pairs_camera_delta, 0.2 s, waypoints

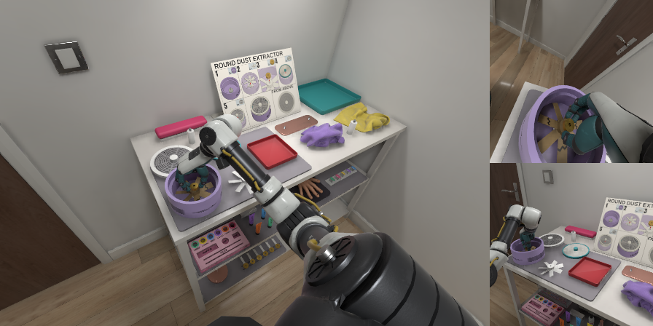R -157 70 726, -3 72 69, -99 9 -14, 23, tips 15 28 124, 24 67 125, 6 66 125, -9 39 58, -22 40 52. Base. Head -47 42. Camera 1425, 4 -72 -69

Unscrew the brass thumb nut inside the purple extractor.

position x=+0 y=+0 z=-1 rotation rx=-1.5 ry=+37.4 rz=+36.0 grip=+3 thumb thumb_x=+0 thumb_y=-2 thumb_z=+0 index index_x=+0 index_y=+2 index_z=+0 middle middle_x=+0 middle_y=+0 middle_z=+0 ring ring_x=+0 ring_y=+0 ring_z=+4 little little_x=+1 little_y=+0 little_z=+3 | base forward=+0 left=+0 turn_left=+0.0 | head pan=+0.1 tilt=+0.0
